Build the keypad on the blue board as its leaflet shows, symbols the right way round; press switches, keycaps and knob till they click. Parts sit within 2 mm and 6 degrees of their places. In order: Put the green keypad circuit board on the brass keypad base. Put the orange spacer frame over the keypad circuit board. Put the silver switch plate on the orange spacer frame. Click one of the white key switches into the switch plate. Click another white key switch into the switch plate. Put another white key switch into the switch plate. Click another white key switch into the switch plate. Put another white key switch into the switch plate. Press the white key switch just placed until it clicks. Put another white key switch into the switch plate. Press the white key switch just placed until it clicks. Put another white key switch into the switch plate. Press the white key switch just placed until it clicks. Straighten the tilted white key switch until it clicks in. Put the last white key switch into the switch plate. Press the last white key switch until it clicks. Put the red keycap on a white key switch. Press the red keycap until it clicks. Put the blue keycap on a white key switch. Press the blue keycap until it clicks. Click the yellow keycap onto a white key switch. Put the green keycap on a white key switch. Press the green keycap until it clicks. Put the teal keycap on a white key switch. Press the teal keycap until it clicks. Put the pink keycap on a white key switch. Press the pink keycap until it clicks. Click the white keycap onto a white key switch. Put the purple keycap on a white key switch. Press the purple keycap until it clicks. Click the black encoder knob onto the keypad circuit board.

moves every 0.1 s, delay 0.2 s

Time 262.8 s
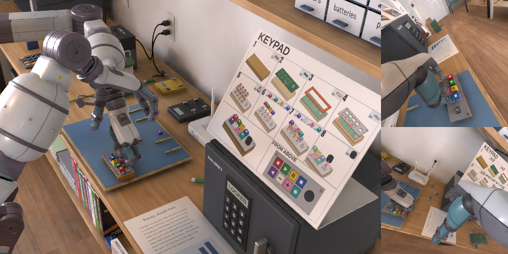C535 R456672501500600500592500540119t521486652i530630654m506630655e375692428 L449739542500600500440500580009t524462633i526421635m509446593e403680674

L500508500
L500509500t501501501
L501508500
hold
Lt501502503
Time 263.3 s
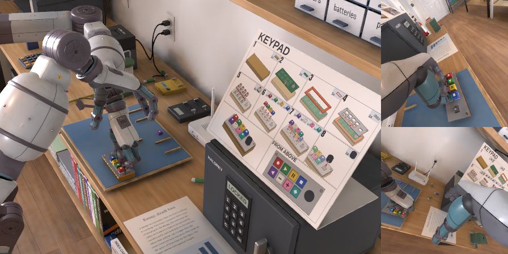C535 R455671501500600500592500540119t521486652i530630654m506630655e375692428 L449741542500600500440500580008t523462632i526421635m509446593e403681674

Lt501502503
Lt501503504i500499500
L501503500
L501500500t501504504
L500497500
L499495501499501500500
L497494506499504500500t501503502
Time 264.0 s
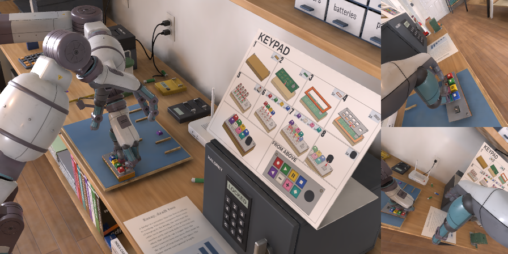C535 R456672501500600500592500540119t521486652i530630654m506630655e375692428 L449740542500600501440499580010t524463633i526420635m509446593e403681674

L494495512500509500500t500499499
L488494523500517500500e491497523
L482493533500525500500t499498498
L478493541499531500500
L476495544499534501500
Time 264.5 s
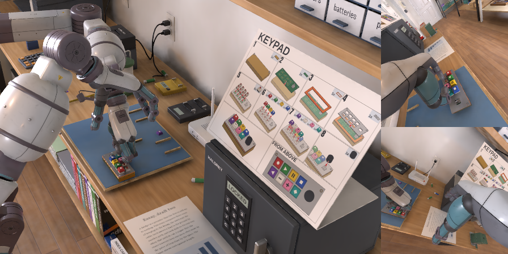C535 R456672501500600500592500540119t521486652i530630654m506630655e375692428 L446738547500600500452500588012t525465635i526420635m509446593e401680680

L474497548500537501500
L473499550501539502500e483518525
L472501552501541502500e485515520
L471503552501541502500e487512517
L471508552501541502500e489512514
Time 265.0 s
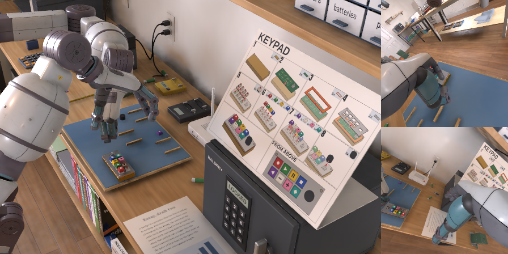C535 R456672501500600500592500540119t521486652i530630654m506630655e375692428 L433735572502600500514500599011t524464634i526420635m509446593e391689698

L471511552501541502500e490509512
L474513548502538502500e492506509
L477513542502532502500e493502508
L483511530502524502500e496503504
L489508519502516501500e498502502
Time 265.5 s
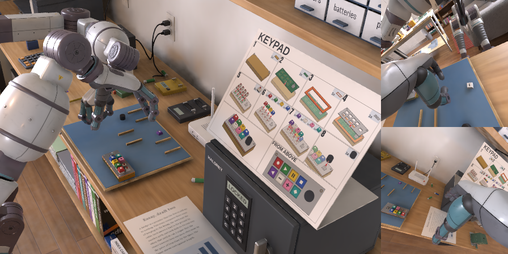C535 R456672501500600500592500540119t521486652i530630654m506630655e375692428 L418740599502600498577500563011t524464634i526420635m509446593e383695708

L495505510502509501500
L498502504
hold
hold
L500500501
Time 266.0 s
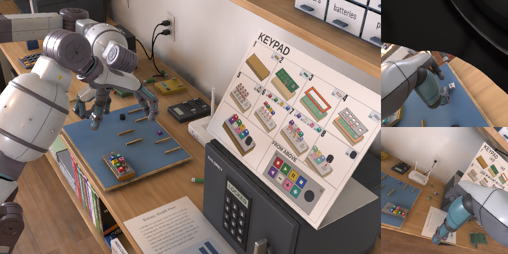C535 R456672501500600500592500540119t521486652i530630654m506630655e375692428 L413743609500600499591500541011t524464634i526420635m509446593e381696710

L500501503
L500502506
L499504507500499500500
L499506507
L500509505
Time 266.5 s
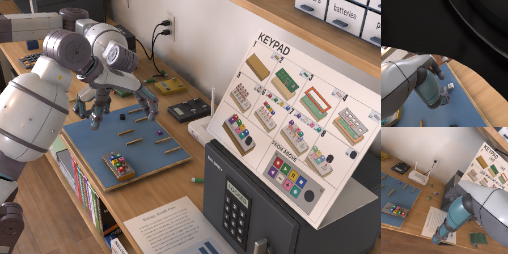C535 R456672501500600500592500540119t521486652i530630654m506630655e375692428 L413744610500600500591500541011t524464634i526420635m509446593e381696710

L500510503
L500509501
L500507500
L500505500
hold
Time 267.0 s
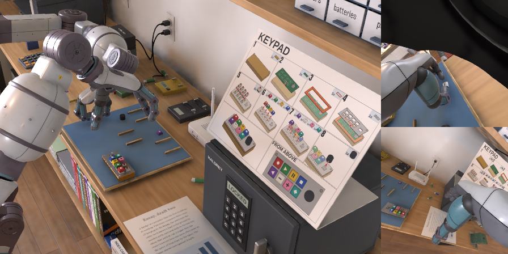C535 R456672501500600500592500540119t521486652i530630654m506630655e375692428 L413748613500600500591500542011t524464634i526420635m509446593e379698712

hold
hold
Lt500497500i500504500
Lt500496500i500505500
Li501505500
Lt500497500i501505500
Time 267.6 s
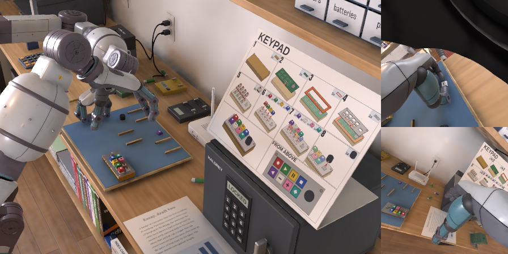C535 R456672501500600500592500540119t521486652i530630654m506630655e375692428 L413749613500600500591500542009t524463634i526421636m509446593e379699712

Lt500497500i501505500
Li500505500
Lt500500499i500501500
Lt500499498i500502498m500500499
Lt501497498i501503498m500500496
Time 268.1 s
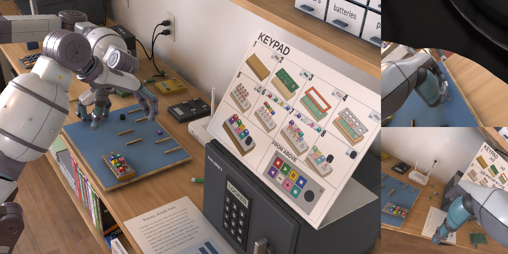C535 R456672501500600500592500540119t521486652i530630654m506630655e375692428 L413749613500600500591500542003t524460634i527427636m509446593e379699712

hold
Lt501496499i501504499m500500496
L500498499t500496499m500500496
L501497498500499500500i500504498m500500496
L502496497500498500500m500500496e502494499
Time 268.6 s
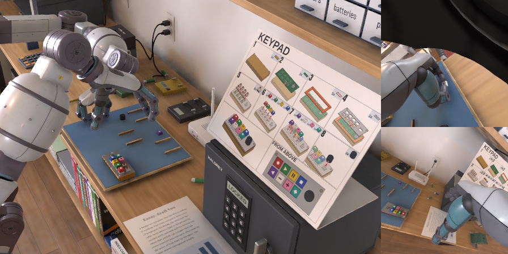C535 R456672501500600500592500540119t521486652i530630654m506630655e375692428 L413749613500600500591500542003t524460633i527428636m509446588e379699712

L504494493500495500500
L506491488500491499500m500500497
L509489482501486499500
L512487476501483500500
L515485472500480500500e508493492
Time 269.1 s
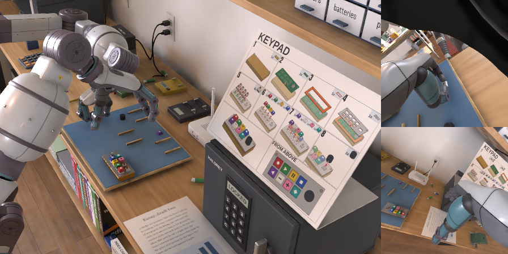C535 R456672501500600500592500540119t521486652i530630654m506630655e375692428 L415746608501600500586499551003t524460634i527428636m509445583e380697711

L516485469500477499500e508490493
L517485468500476498500m500499499e508489493
L517487467500476498500
L517488468500476499500
L517492467499476499500
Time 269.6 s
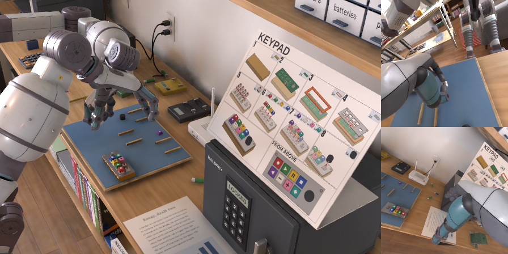C535 R456672501500600500592500540119t521486652i530630654m506630655e375692428 L423738593501600503559497581003t524460634i527428636m509445581e385693706

L517495467500476499500e509490489
L517498468500476499500e509488489
L517499468500476498500e510487487
L517500467500476498500e510487486
L517499467500476499500e511485483
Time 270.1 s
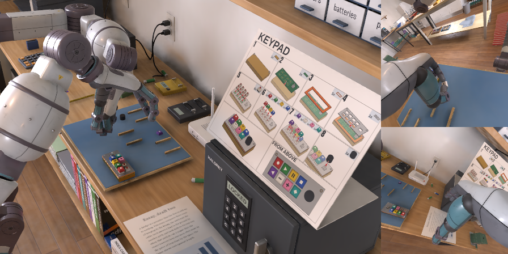C535 R456672501500600500592500540119t521486652i530630654m506630655e375692428 L432735575499600505518495598004t524460634i527428636m509445581e391687699

L517500467500476499500e512484480
L517500467500476498500e512484479
L517501467500476499500e513484475
L517501469500477499500
L515504471501478499500
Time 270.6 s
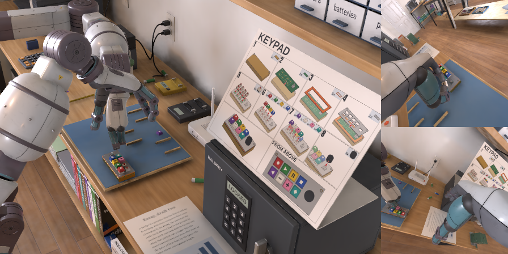C535 R456672501500600500592500540119t521486652i530630654m506630655e375692428 L441735557497600506474494596004t524460634i527428636m509445581e397679688

L513506475501481499500
L511507479500485499500
L508506485500489499500
L505506491500493499500e503506490
L503504496500496499500e501509496
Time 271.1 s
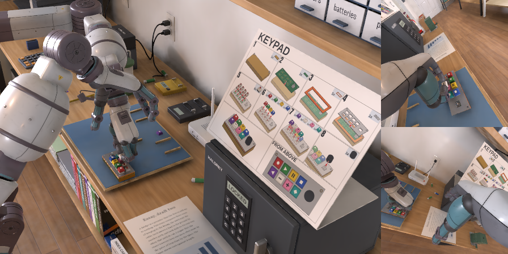C535 R456672501500600500592500540119t521486652i530630654m506630655e375692428 L448737543495600505443493582004t524460634i527428636m509445581e403674673

L501502498
hold
L500500500500500499500
L500500500
hold
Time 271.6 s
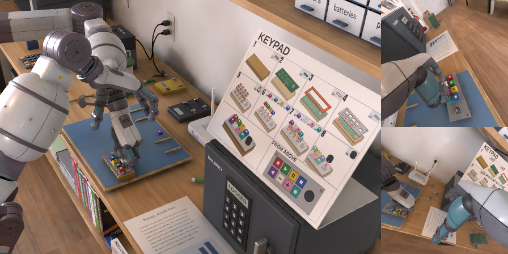C535 R456672501500600500592500540119t521486652i530630654m506630655e375692428 L449739542495600505439493579004t524460634i527428636m509445581e404676670

hold
L500501499501500501500
L500503499502500502500
L500504499501500502500
L500505499501500501500
L500505500
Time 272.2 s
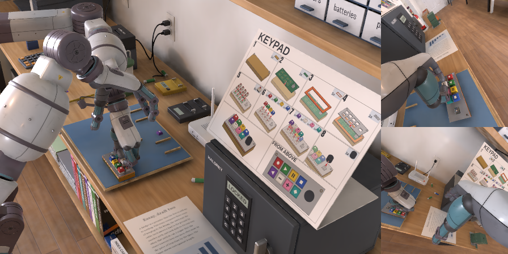C535 R456672501500600500592500540119t521486652i530630654m506630655e375692428 L449740541494600507439491578004t524460634i527428636m509445581e405677669

L500504500
L500503500
L501504500
hold
hold
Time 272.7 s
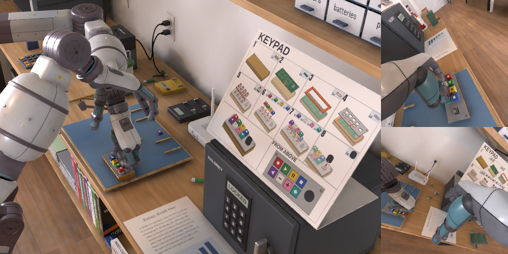C535 R456671501500600500592500540119t521486652i530630654m506630655e375692428 L449741541493600508439490578004t524460633i527428636m509445581e405677668

L500503501t500497499i501503499
L500502501t500499500i500501500
L501501500t500501500i500499500
L501499500
L501498500t500502500
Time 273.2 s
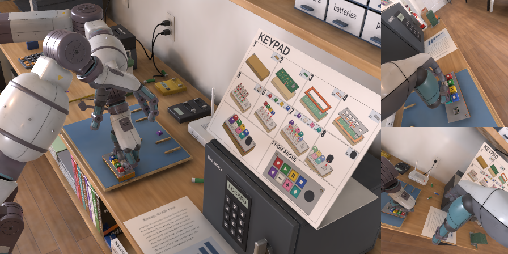C535 R456672501500600500592500540119t521486652i530630654m506630655e375692428 L449741541493599508439490578004t524460633i527428636m509445581e405677668

L501498499499500500500t500503500i500497500m500500502
L502497497497500498500t500504500i499494499m500501506
L504496495496500497500t500502500m500500507
L505495493496500496500t500499500m500500507
L505497493496500496500t500499500i500499500m500500506
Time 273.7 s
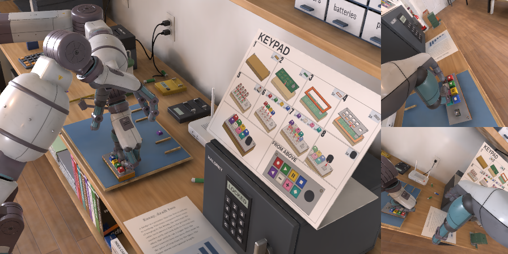C535 R456672501500600500592500540119t521486652i530630654m506630655e375692428 L450740540495600505439493579009t524464633i526423635m509445585e405678669

L503499495497500497500t500499500
hold
Lm500500501
hold
Lm500500501
hold
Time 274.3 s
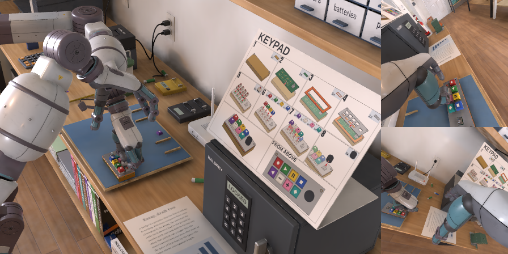C535 R456672501500600500592500540119t521486652i530630654m506630655e375692428 L452739538500600500438500579009t524463633i526421635m509445593e404679669

hold
L499500502501500501500
L498501503502500502500
L496502505503500503500e501493498
L494503507504500504500
L495502506504500504500
L497501504503500503500
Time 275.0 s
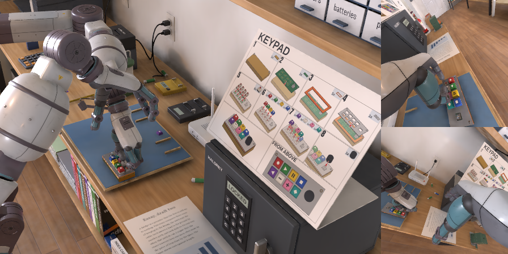C535 R456672501500600500592500540119t521486652i530630654m506630655e375692428 L450739540497600504438495579009t524463633i526421635m509445593e405678669

L499502502
L500504501
L500504500
L500504500
hold
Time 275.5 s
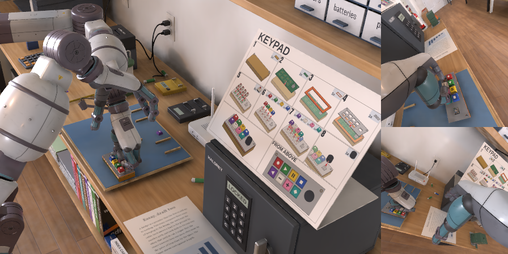C535 R456672501500600500592500540119t521486652i530630654m506630655e375692428 L449741541493600507439490578009t524463633i526421635m509445593e405677669

hold
hold
Lt500498501i500503501
Lt500496501i500504501
Li500505500
Lt501496500i501506499
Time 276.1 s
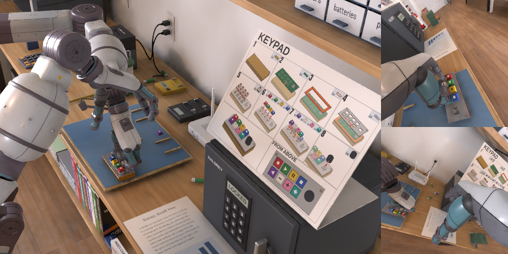C535 R456672501500600500592500540119t521486652i530630654m506630655e375692428 L449741541493600507439490578008t524462633i526422636m509445593e405677669

L501503500i501506500
Li501505500
Lt500502500i499500500
L500503500t500499499i500501498m500500499
Lt500497499i500502498m500501496
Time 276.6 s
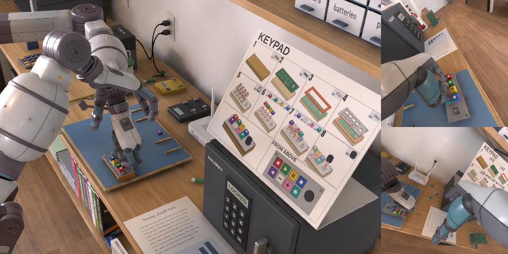C535 R456672501500600500592500540119t521486652i530630654m506630655e375692428 L449741541493600507439490578002t524460633i527429636m509445593e405677669

hold
Li500503499m500500496
Lm500500496
Lm500500496
Lm500500496
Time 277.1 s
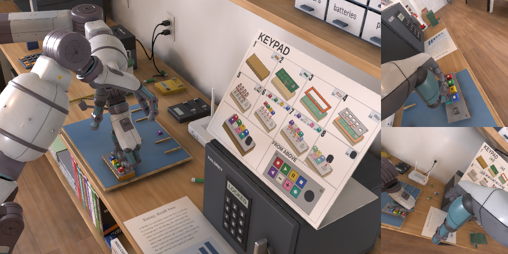C535 R456672501500600500592500540119t521486652i530630654m506630655e375692428 L449741541493600507439490578002t524460633i527429635m509446588e405678669

Lm500500496
Lt500498500i500502500m500500499
L500502500t500501500i500501500m500500502
L500501500i500499500m500500503
L500500500
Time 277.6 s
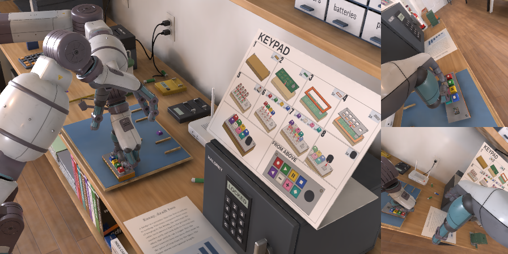C535 R456672501500600500592500540119t521486652i530630654m506630655e375692428 L449741541493600507439490578002t524460633i527429635m509446583e405678669

L500498500t500502500i500498500
L500497500i500498500
L501497500t500504500i499493500m500500503
L502496499499500499500t500502501m500500505
L503496496498500498500m500500505
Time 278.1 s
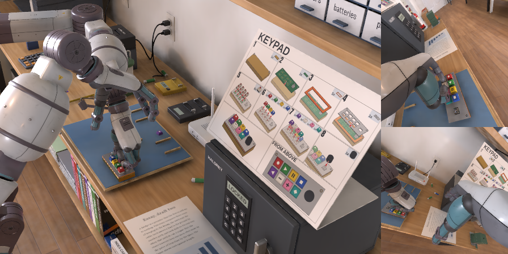C535 R456672501500600500592500540119t521486652i530630654m506630655e375692428 L449740541493600507439490578005t524462632i527427635m509446586e405677669

L505496493496500496500m500500504
L506498493495500495500
L504499495496500496500
L502500497e500500500
L501500498499500499500e500498500
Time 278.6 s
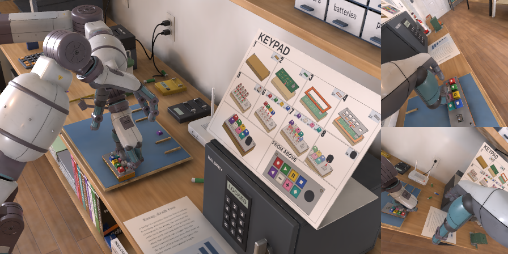C535 R456672501500600500592500540119t521486652i530630654m506630655e375692428 L451739538499600501438498579010t524463633i526421635m509446592e405678669

hold
hold
hold
L500503500
L500506500
L500508500
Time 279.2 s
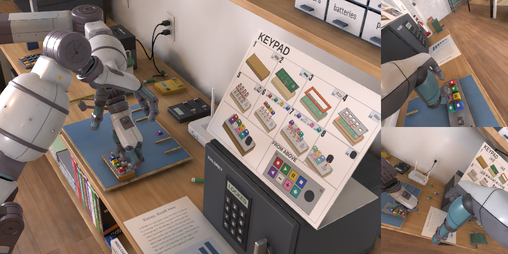C535 R456672501500600500592500540119t521486652i530630654m506630655e375692428 L452739538500600500438500579010t524463633i526421635m509446592e404679669

L500507500
L500508500e499509501
L500509500t501500501e499514501
L501508500e499512501
hold
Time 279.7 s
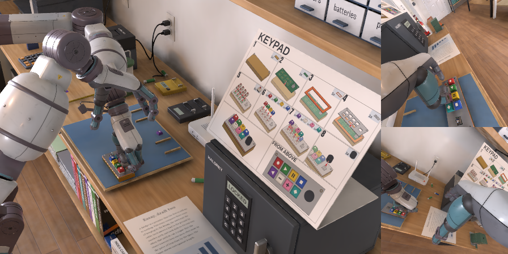C535 R455671501500600500592500540119t521486652i530630654m506630655e375692428 L452741538500600500438500579009t523463632i526421635m509446592e404681669

Lt501500503
hold
Lt501501503i500499500
L501504500
L501500500t501502503
L501497499t501502503
L500495500
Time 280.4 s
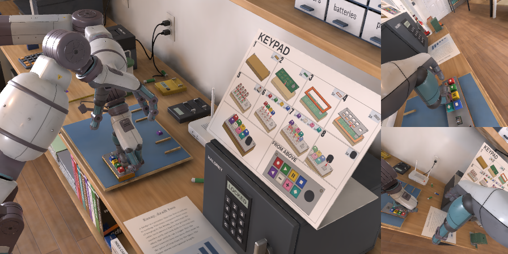C535 R455671501500600500592500540119t521486652i530630654m506630655e375692428 L452741538500600500439500579009t524463632i526420635m509446592e404683669

L501495505499497500500
L503495511500492500500t500500499
L507494520500484500500t499499498
L510493529500477500500e495490516
L513494539500470500500e494489518
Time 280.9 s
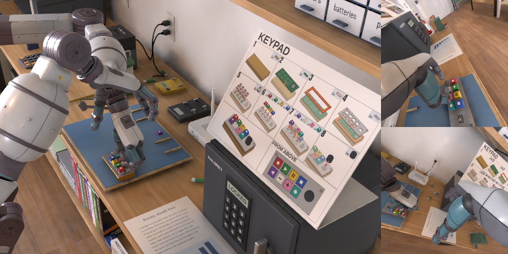C535 R456672501500600500592500540119t521486652i530630654m506630655e375692428 L452738540500600500434500575011t525465635i526420635m509446592e404682671

L514494545501464500500e494491517
L515497548501462500500e495494513
L516499548501462500500e496495510
L517503549502461500500e498498505
L516506548502461500500e499500502
